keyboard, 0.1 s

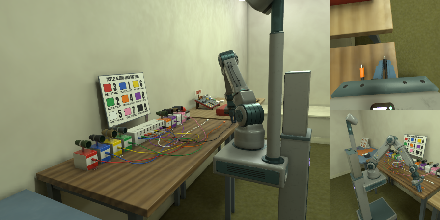R 499 424 1707, 21 92 34, 85 0 -52, 10. Base. Camera 440, -1 18 98, 100 5 0

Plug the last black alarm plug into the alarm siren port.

> r6 w1 x10
